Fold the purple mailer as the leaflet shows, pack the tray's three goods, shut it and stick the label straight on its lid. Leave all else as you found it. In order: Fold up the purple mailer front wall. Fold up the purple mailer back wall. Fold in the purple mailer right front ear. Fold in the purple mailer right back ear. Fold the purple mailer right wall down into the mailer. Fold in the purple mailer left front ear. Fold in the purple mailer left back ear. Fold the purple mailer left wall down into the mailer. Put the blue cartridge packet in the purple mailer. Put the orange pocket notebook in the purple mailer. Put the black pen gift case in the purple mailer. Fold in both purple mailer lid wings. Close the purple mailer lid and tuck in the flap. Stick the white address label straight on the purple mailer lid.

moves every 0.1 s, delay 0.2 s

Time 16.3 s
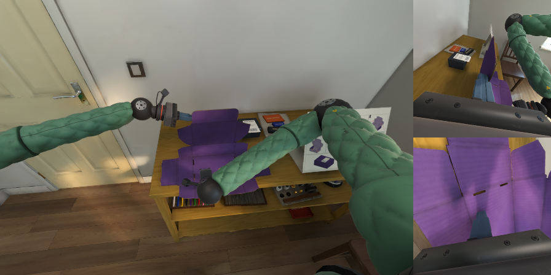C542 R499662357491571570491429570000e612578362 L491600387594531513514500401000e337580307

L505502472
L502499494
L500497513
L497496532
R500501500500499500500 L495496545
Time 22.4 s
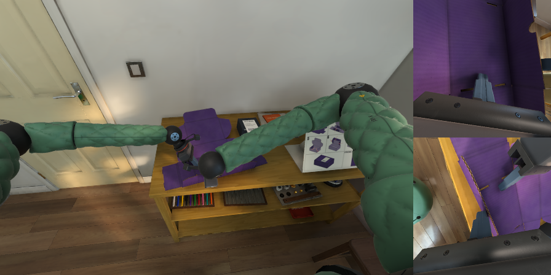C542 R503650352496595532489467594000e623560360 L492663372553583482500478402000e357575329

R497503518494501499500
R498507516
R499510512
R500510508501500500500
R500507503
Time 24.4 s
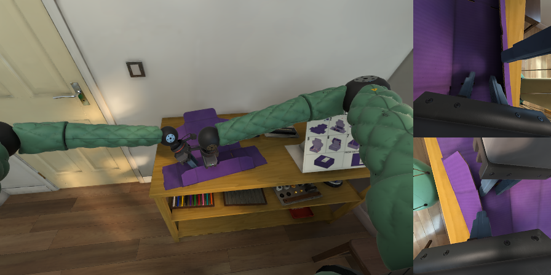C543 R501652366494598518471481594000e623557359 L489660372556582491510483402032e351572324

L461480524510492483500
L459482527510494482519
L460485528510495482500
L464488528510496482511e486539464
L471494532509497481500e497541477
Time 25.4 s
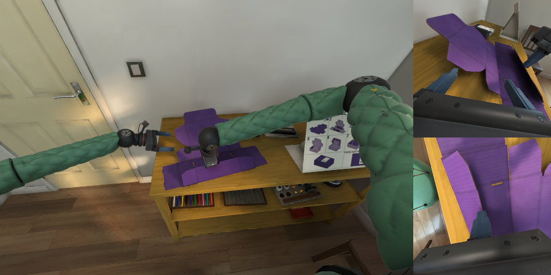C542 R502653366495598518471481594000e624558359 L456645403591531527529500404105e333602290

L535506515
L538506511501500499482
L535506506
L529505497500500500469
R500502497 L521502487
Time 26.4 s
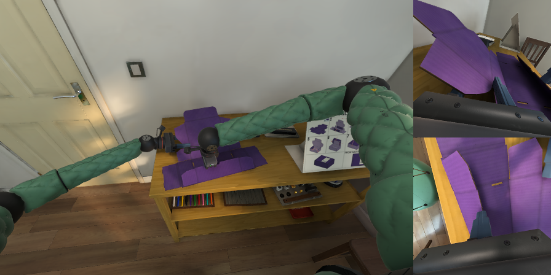C543 R501653366494598518471481594000e623557359 L478652406593521529529500404051e345618295

L509500473
L509502472
R501501498500500500500 L508500477
L506499482500500500486
L505500488
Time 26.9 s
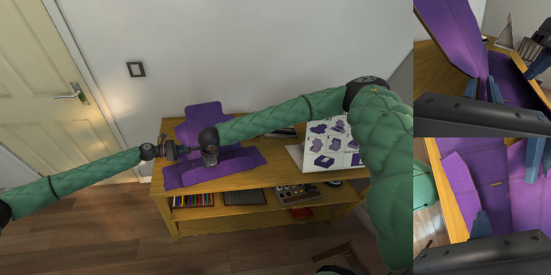C542 R501652366494598518471481594000e624557359 L483651391593521529530500405021e340616290

L503500494
L502501497
hold
L501502498
R500501499
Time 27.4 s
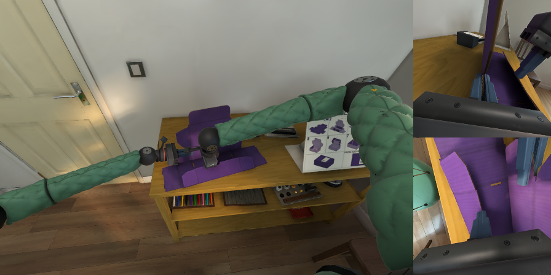C542 R502653366494598518471481594000e624558360 L484651387593520529530500405005e340617289

hold
hold
hold
R499501499 L500501499500500501497
R498501499 L500501500500501501500
R497501499500501500500 L498501501
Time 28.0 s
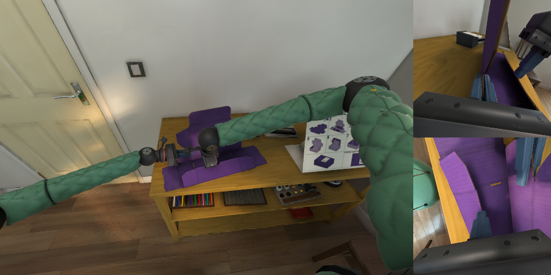C542 R501653366494598518471481594000e623558360 L484652387594520529530500405005e339617289

R495502499500502500500 L496501503501502501500
R493501499500503500500 L493501503501502501500
R491501498499503500500 L492501503501502501500
R490501498499504500500 L492501503501503501504
R489501499500504500500 L491501504501504501500
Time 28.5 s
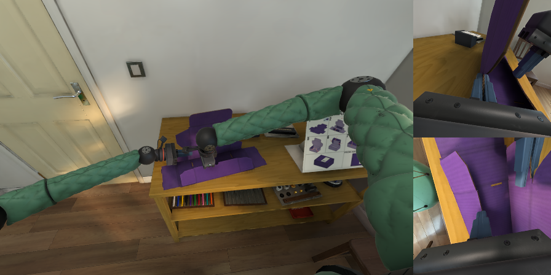C542 R499652366495598519474481594000e620558361 L482652387594520526527499404003e339617288

R489501499500504500500 L491501504501504501500
R488501499500505500500 L490501504501504501500
R488502499499505500500 L490501504502504501500
R487502499499504500500 L490501504501504501500
R488501499500504500500 L491501504501504501500e504500505
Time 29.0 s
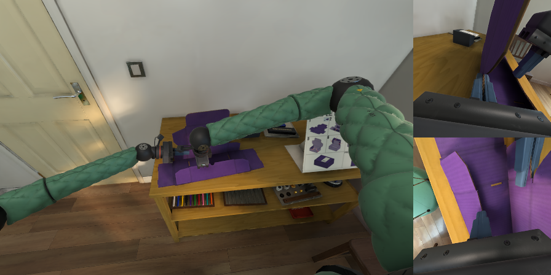C542 R493652367496598519481481596000e614560364 L478652389596521518519499402003e340617288

R489501499500504500500 L491501504501503501500e504500505
R490501499500504500500 L492501504502503500500e504501505
R491501499499504500500 L493501503502503500500e504502505
R493501499499503500500 L494501503502502501500e504503504
R494501499500502500500 L495501503501501501500
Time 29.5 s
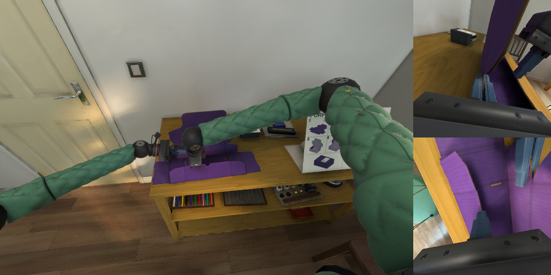C542 R487653367498598519487481597000e608561366 L474652390597520512512499401003e340616290

R496501499500502500500 L497501502501501500500
R498501497 L498501501
R500501493 L499501501
R503500487500500501500e499500500 L499501501501500501500
R510500477502500501500e505500498
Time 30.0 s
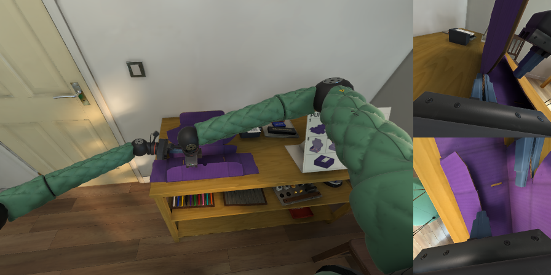C542 R485653367499598519491481598000e606562367 L473652391598520509510499400003e340617289

R520500469505499500500
R531499466506499500500
R541500468505500501522
R548501473501500503500
R551503477497500505540e562504469
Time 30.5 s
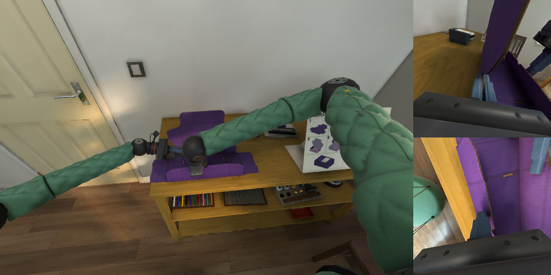C542 R494652354498597526490474596000e615562363 L472652391597521509510499400003e340616290

R553504481494499508540e571502458
R553504484493499510540e577499449
R554507487492499511540e578500440
R552509491492499511540e568500437
R550513496493499510540e560498438
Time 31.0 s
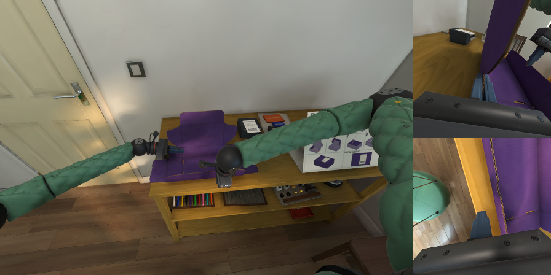C542 R520654344485597519492480598014e651562340 L472652391597521509510499400003e340616289

R548515499494499509526
R538513500495500507500
R526509500496500504500
R512504501498500502500
hold
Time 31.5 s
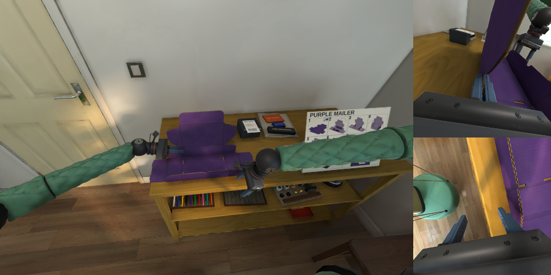C542 R543661343469595508493489599070e674562313 L471652391597521509510499400003e339617290

hold
hold
hold
hold
R498499499
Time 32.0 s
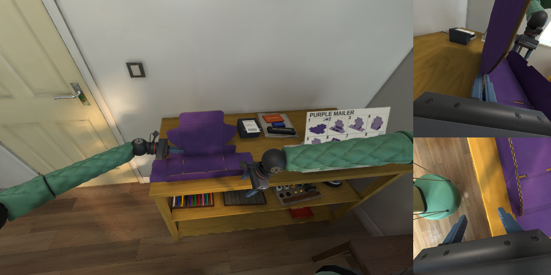C542 R545662344468595507493491599070e675562312 L472652391597521509510499400003e340616290

hold
hold
hold
R499499504
R498499510
R496499519500499500500
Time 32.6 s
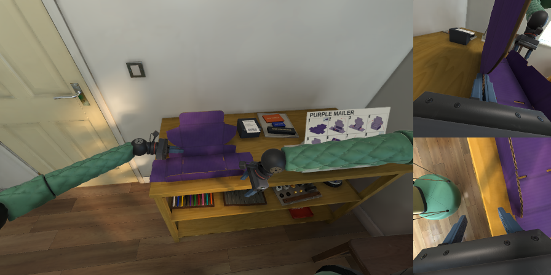C542 R544662344468595507493491599070e675562312 L472652391597521509510499400003e340616290

R495498526
R491498529e485496522
R487498528500500499500e480497527
R479495525498499498500e476496533
R472492520496499498500e470497537
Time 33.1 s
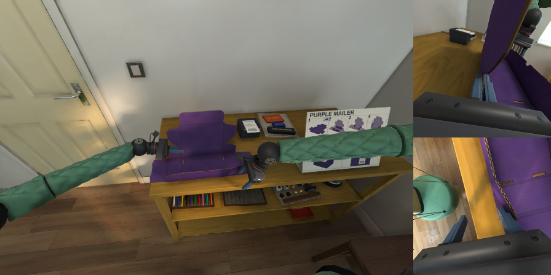C542 R542662356468595506492491599069e669561320 L472652392597521509510499400003e339616290

R464489511495498498500e466495540
R462489501495498497478e463497539
R465491493496499498500e466498533
R470494490498499499460
R479497491499499500460
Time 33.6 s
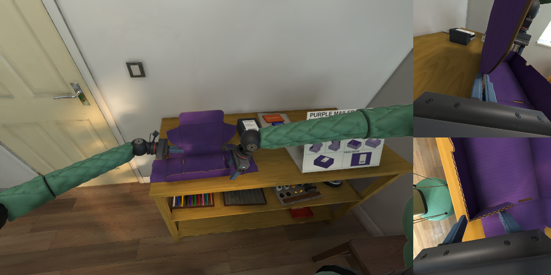C542 R526659362472596498490499599070e654559338 L472652391597521509509499400003e340616290

R486498494500500500466
R491499497
R493498499
R494498500
R495498501
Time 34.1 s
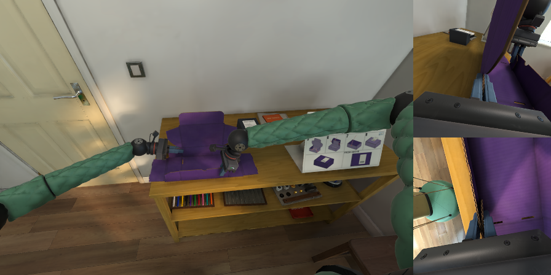C542 R518658359473596497490501599009e648559343 L471652391597521509509500400003e340617289

hold
hold
hold
R499498503501499501524
R501498505501499501540
R506498510501500501540
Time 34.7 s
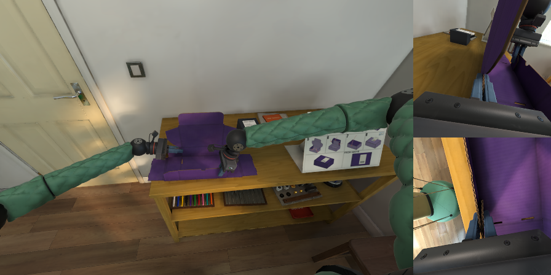C542 R517658358474596496490501599010e648559343 L471652392597521509510500400003e340616289

R513497513501500501540
R527497514501500501530
R538496516500501501496e524495478
R541496516498505502500e528495474
R535495516496510504470e525499475
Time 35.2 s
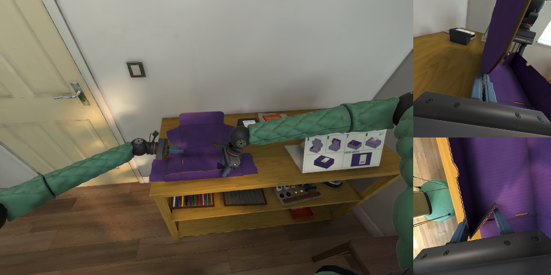C542 R525657364473596496489501599053e656558336 L472652391597521510510500400003e340616289

R526496516492517507500e518506479
R518496519489522509460e516507482
R512496520488525510460e510509487
R511496520488525509460e510508488
R511496519488525510467e508508489
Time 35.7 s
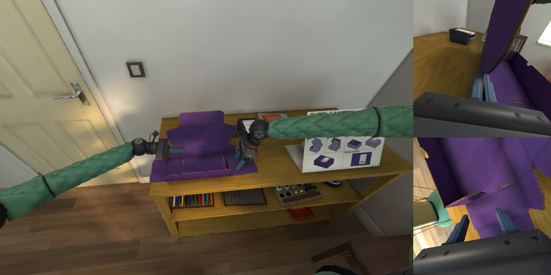C542 R539655374461592493515514598044e666559324 L471652391597521509510500400003e339616290

R511496518488525510500e507507490
R510496520487525510500
R508497520486524509500
R506499520483523509500
R504499521482522508500
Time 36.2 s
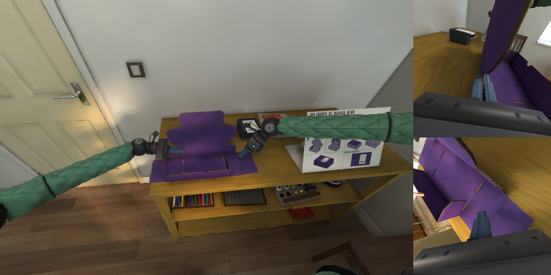C542 R545654384443582495550540577000e671562318 L471652391597521509510500400003e339616290

R503501520481521508500
R502501520481521508500e493510508
R501501521481521508500e492507510
R498500521482520507500e491509511
R490502520485516506500e487510516
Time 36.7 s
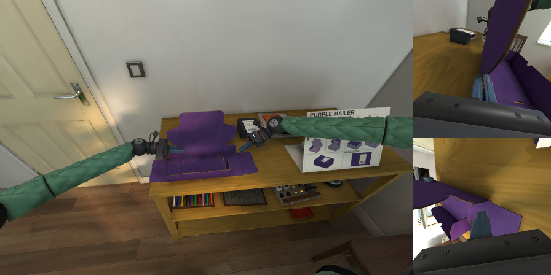C542 R547655395429571494565568535000e670566318 L471652391597521509510499400003e339616290

R480503515490511504500e483510520
R474502502497508502500
R474502487503508501500
R483501477508509499500
R490499472511511497500
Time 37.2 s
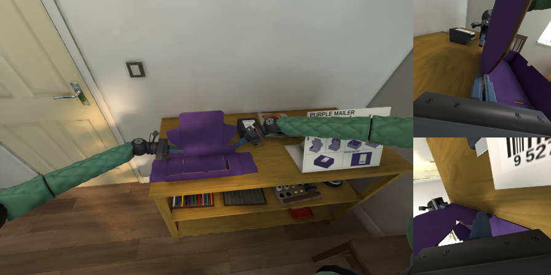C543 R539657402423564499564577506000e666569323 L472652391597521509510499400003e339616289

R492499472511511496500
R489499477508507495500
R488499485505503494500e484470522
R489499489503501493500e484477520
R490499488503502492500e487490515
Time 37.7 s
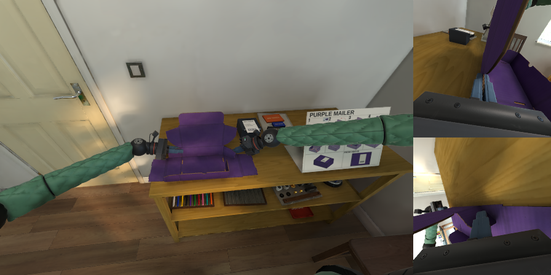C542 R534657391428567521569572508000e666554325 L471652391597521509509499400003e339616290

R490499487503502492500e494506508
R489499488504502492500
R481500489505502486500
R469499491507503478500
R462498500507503476500e451505550
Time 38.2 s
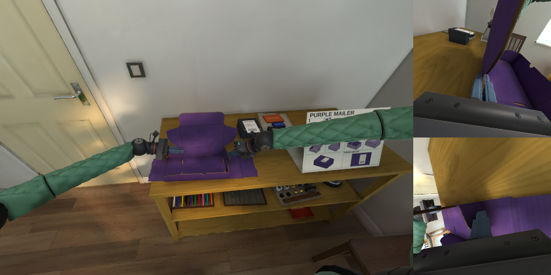C542 R529657386439574528579561509000e664557327 L471652391597521508509499400003e340616290

R462498510506502480500e445496552
R471497514504501487500e454493540
R481498512e468497525
R492498507501500498500
R498499502
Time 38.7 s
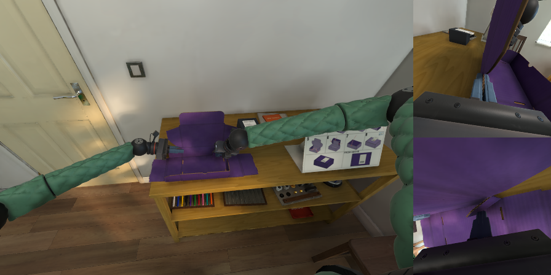C542 R514657388467587537594532510000e645557346 L472652391597521509509499400003e340616290

hold
hold
hold
hold
R505499494500500501500
R512499488499500502500
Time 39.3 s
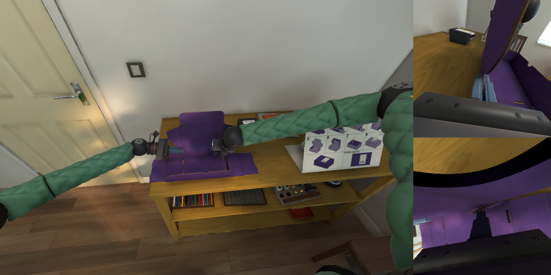C542 R512657390467587537594531510000e643557347 L472652391597521509510499400003e340616289

R522499484498499507500
R529498484496499513500e538505466
R536497489495499517500e544502458
R540494495495499518500e541495457
R545490499497499516500e537489457
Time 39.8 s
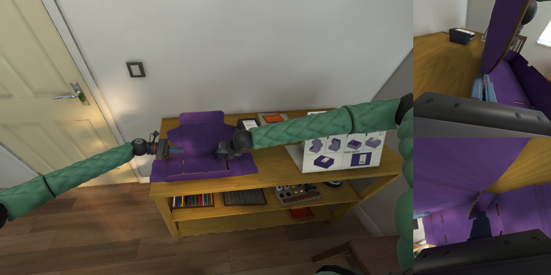C542 R522657384456583533590543510000e659558333 L472652391597521509510499400003e340616289

R549485500499500512500e535489455
R551483499500500509500e534494452
R549483498500500508500e532504449
R540486499500500506500
R527491499500500504500
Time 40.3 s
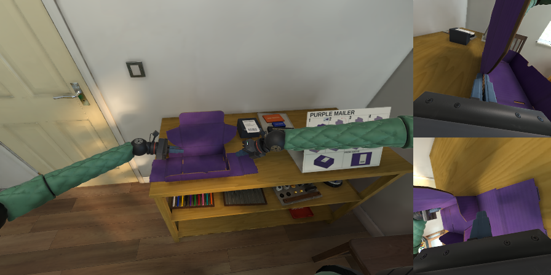C542 R546650384438572530577563509000e679555305 L472652391597521509510499400003e339616290

R513494500500500502500
hold
hold
hold
R506500499 L499498499501500499500
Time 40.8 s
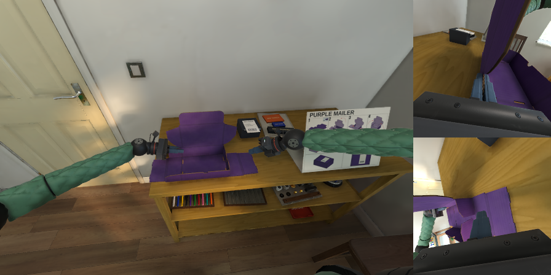C542 R556648384434569530574567508000e683556298 L471652392597521509509499400003e339616290

R515502499 L499496499501500497500
R526506499 L498493499501500496500
R532510498 L497490499502500495500e507516494
R529517499 L496490499502500495500e508519493
R519521499 L498493499501500496500e508518494
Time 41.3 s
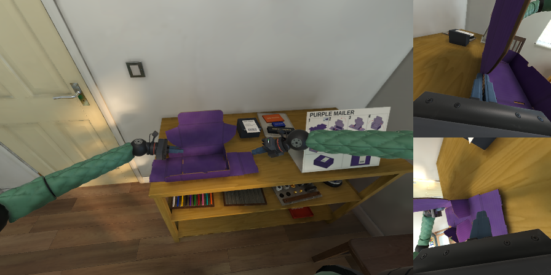C542 R564650384434569530574567508000e686557290 L471651391598518509509499400003e340619288

R506523499 L498496500
R495520499500501499500
R485513498500501498500
R481505497
R482500497500501498500
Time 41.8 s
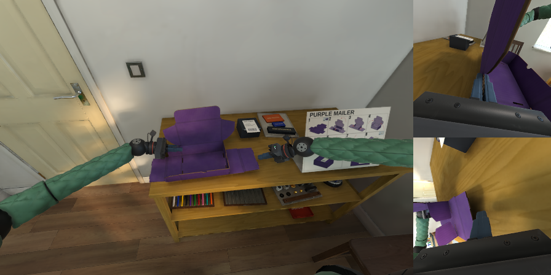C542 R569661384435569531574567508000e685560293 L470649391599514509509499400003e341622286

R486498497e493504514 L499498499501500499500
R489492498500500502500
R490487497500500505500
R485477498500500505500 L502500498501500500500
R480470497500501505510 L502503499500500501500
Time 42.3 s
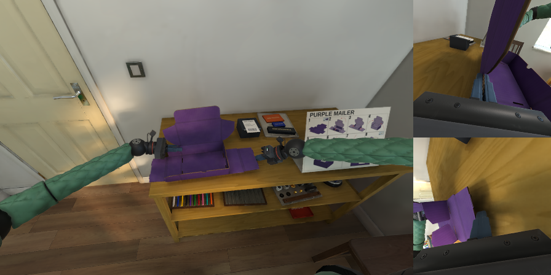C542 R562660383435569531574567507000e684561295 L470649391599514509509500400003e341622286

R476464498501501503508 L503504499500500502500
R474465498501501502527 L504505499500500502500
R471467498502501501500 L504505498500500502500
R468472497502502502540e490496520 L503505498500500502500
R464478497503503502540e488500524
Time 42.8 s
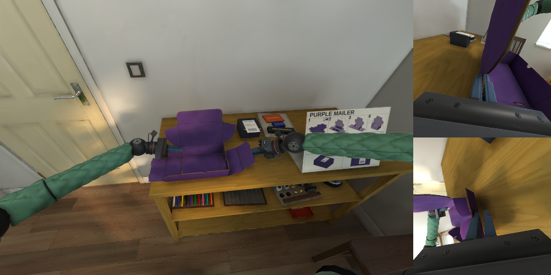C542 R552645382431565532570571506006e683558297 L471651392598519509510499400003e340621287

R463486498504504503528 L500501499
R461496498504504503500
R462503498504504502500
R466509499504504498500
R471512500505504494500
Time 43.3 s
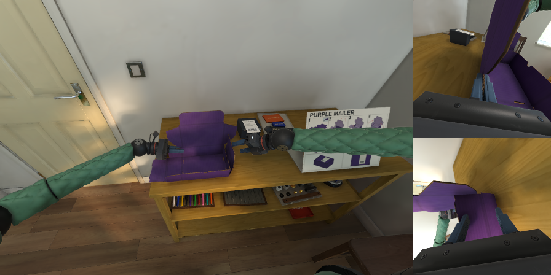C542 R534638382431560540568573507059e678565307 L472652392597520509510499400003e341620288

R477512501505504488500e476518532
R484512501505503482500e473507536
R489512502504501478500
R492515502504501476495
R495517501503500476500
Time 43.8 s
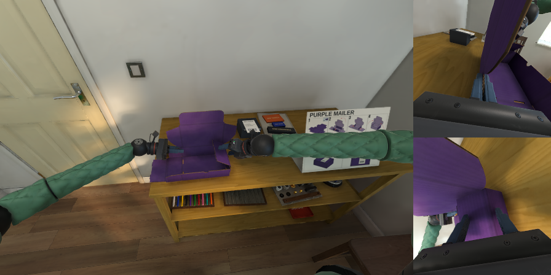C542 R522645383446568549581559508059e667573322 L472652392597520510510499400003e341620288

R497519501502500477500e467498537
R497519500501500481500
R499516500501500486500
hold
R500505499499499498500
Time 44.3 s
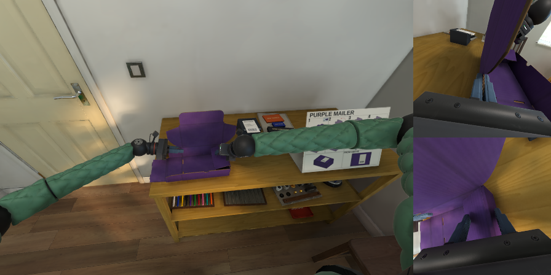C542 R521652383475581553597525509055e654573337 L472652392597520510510499401003e341620288

hold
hold
hold
hold
hold
R501505499500500497500
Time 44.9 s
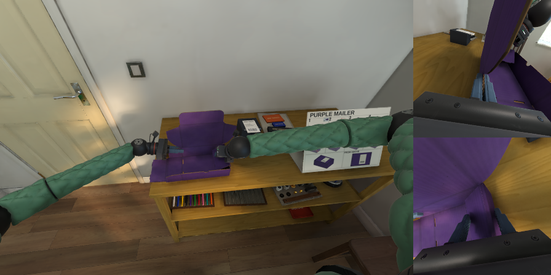C542 R521654383477582553597521509054e653573337 L472652391597520510510499401003e341620288

R503508499500500494490
R504511499500500491490
R506512500500499490477
R506511499500499491500
R506511499500500493490e490499509
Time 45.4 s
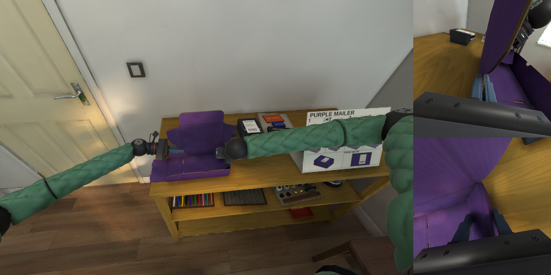C542 R522656384487583554599510509038e649573341 L471652392597520510510500401003e341620288

R507510499499500494490
R508510500498499496490
R508509500498500497490
R507508499499500497490
R507507499499500497490
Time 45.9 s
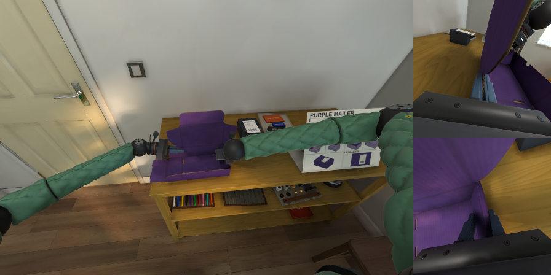C542 R524657384492583555599503510028e648571343 L472652392597520510510500401003e342621288

R506506499499501497490
R505506499499501498490
R505505499499501498490
R505505499499501498490
R504504499499501498490
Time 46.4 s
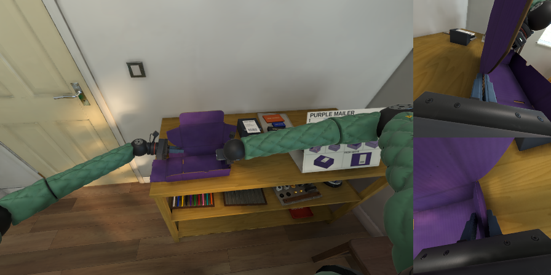C542 R525657384492584554599502511021e648571342 L472652392597520510510500401003e341620288

R504504499500501498490
R503504499500501498490
hold
hold
hold
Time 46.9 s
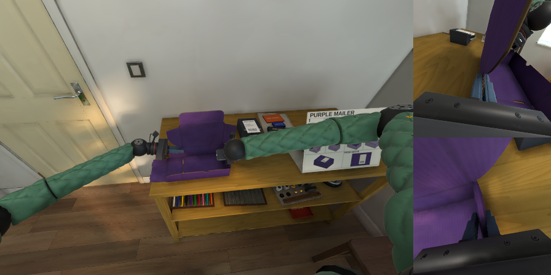C542 R525658384493584554599502511017e648572342 L472652391597520510510499401003e341620288

hold
R502500499
R502497499
hold
hold
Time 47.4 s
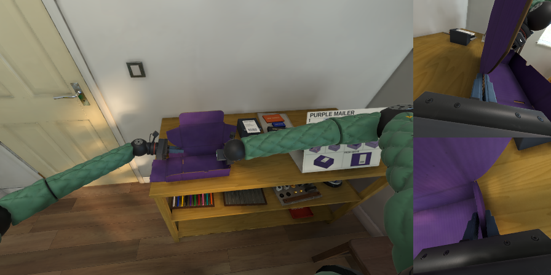C542 R525658384493584554599501510016e648571342 L472652391598520510510499401003e341620287

R501498499
hold
hold
R501499499500501499490
hold
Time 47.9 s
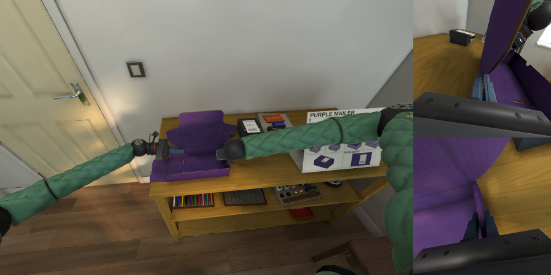C542 R526657383494584554599501510015e648571342 L472652391598519510510499401003e341621287

R500499499500501500494
R499498500
hold
hold
R499501500
R499504500
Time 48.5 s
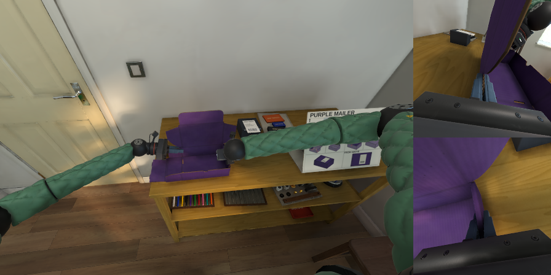C542 R526657383495584554600500510008e648571342 L471652391598519510510499401003e341621287

R499507499
R499511499
R499515499e493507505
R499520499
R499522499
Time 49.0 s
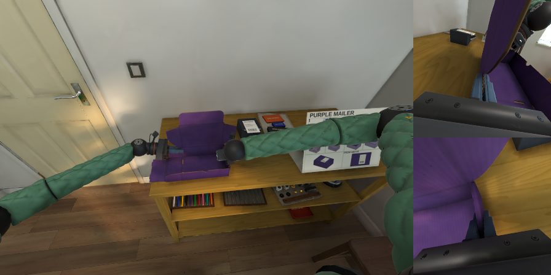C542 R526659384494583555600500510009e647572343 L471652392597520510510500401003e341620288

R499523499
R500522499
R499523500
R499522500
hold
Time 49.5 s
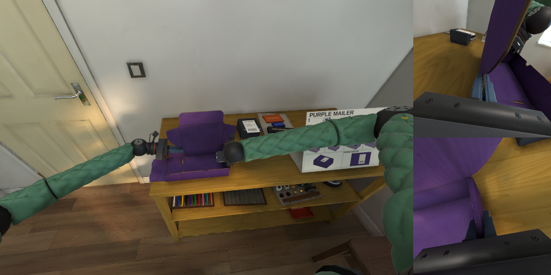C542 R526661385494584554600500510010e647573344 L471652393597520510510500401003e341621289

hold
hold
R499519501502500500500
hold
hold
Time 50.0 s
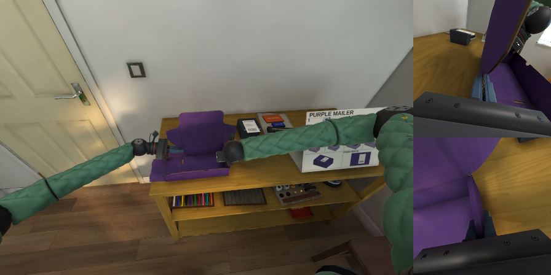C542 R526662384495585552600500510009e647573344 L471652393597520510510500401003e341621289

R499519502
hold
hold
hold
hold
